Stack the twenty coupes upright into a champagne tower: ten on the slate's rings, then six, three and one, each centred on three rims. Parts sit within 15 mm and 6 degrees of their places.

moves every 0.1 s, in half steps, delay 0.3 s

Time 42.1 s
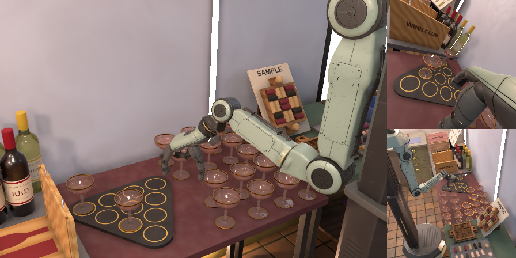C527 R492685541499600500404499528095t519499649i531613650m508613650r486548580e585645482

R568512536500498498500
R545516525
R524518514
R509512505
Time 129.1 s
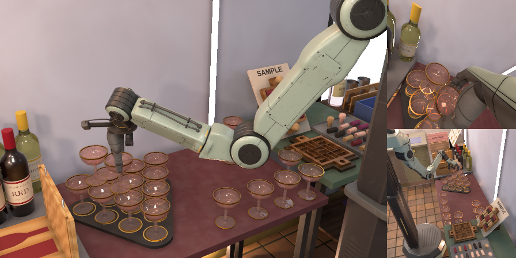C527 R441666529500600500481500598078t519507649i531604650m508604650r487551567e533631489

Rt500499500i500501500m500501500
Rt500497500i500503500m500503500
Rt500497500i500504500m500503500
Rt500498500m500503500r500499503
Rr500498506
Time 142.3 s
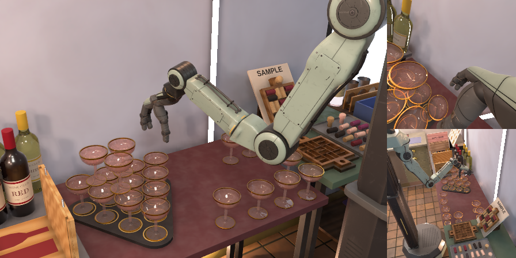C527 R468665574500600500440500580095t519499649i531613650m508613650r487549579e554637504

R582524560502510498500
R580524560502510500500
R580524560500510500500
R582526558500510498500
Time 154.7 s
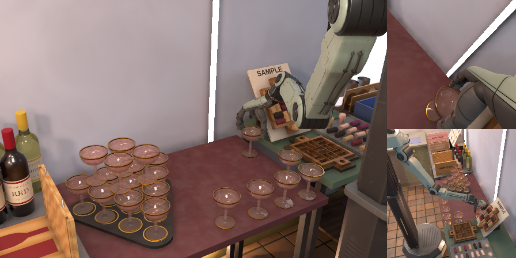C527 R557696639500600500426500568091t519501649i530611650m508611650r487548579e584629537

Rt500501500i500499500m501500500
Rt500506500i500497500m500498499r500500499
Rt500512500i500495500m500495499r500500496
Rt500513500i500494500
R502496500t501514500i499492500m500493500r500500496
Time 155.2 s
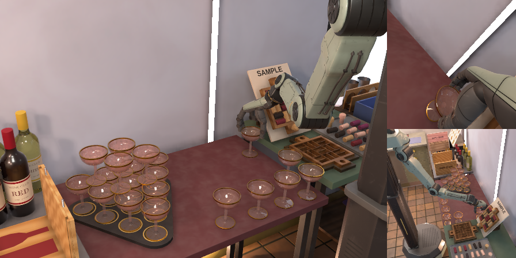C527 R557696639500600500427500568081t520506649i531605650m508605650r487548579e584629537

R500482500m500492500r500500497
R496466497r500500497
R480452485r500501497
R462442470500498500500
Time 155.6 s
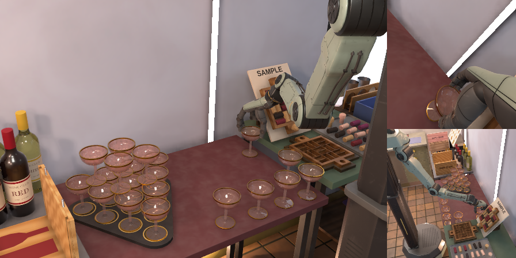C527 R558696639500600500427500568078t519508649i531605650m508604650r487548575e584629537

R442442457500496500500r500501497
R427448447500496500500
R418458440498496500500t500514500r500501497
R416462439498496500500
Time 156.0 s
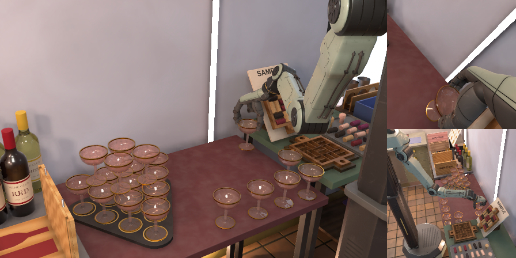C527 R552685635500600500426500567078t520507649i530604650m508604650r487549571e583631533

R416466439
R416470439500496502500r499501499
R416472437
R416472437498496500500
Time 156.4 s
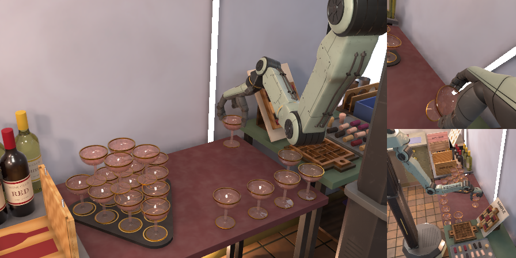C527 R534675622501600501424500565078t520507649i530604650m508604650r487550568e577635524

R414472439498496500500
R414474439
R414474437500496502500
R414474437
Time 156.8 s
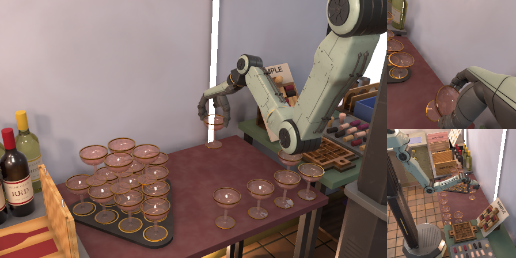C527 R515669608501600500422500563078t520507649i530604650m508604650r486551567e572638517

R414476437500496500500
R414476437498496500500
R414476439498496502500
R414478439500496502500
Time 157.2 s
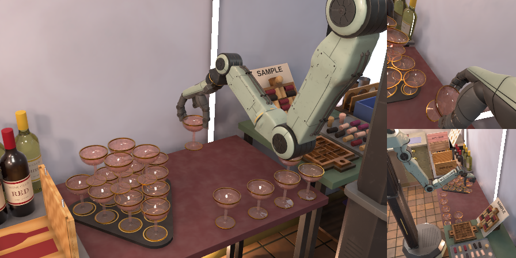C527 R496664594500600501421500562078t520507649i530604650m508604650r486551567e566639512

R414482437
R416486437500496500500
R425494445
R436504454500496502500
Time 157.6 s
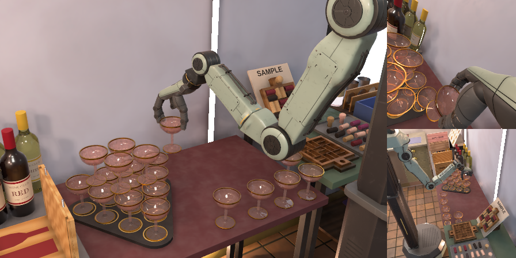C527 R476659580501600500420500559078t520507649i530604650m508604650r486551567e559637510

R458512470
R478516483
R493510493
hold
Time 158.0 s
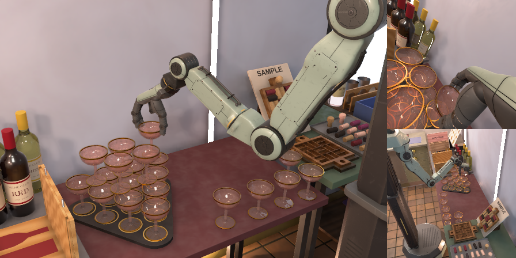C527 R461659568501600501418500557078t520507649i530604650m508604650r486551567e552636508

hold
hold
R500512498
R499524496
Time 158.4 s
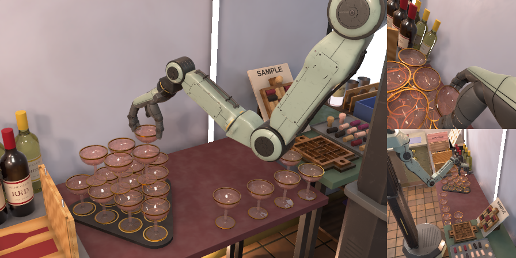C527 R459661567500600500418500557078t520507649i530604650m508604650r486551567e551636507

R499522496
R499516496
R500512498
R500508498t500511500i500494500m500495499
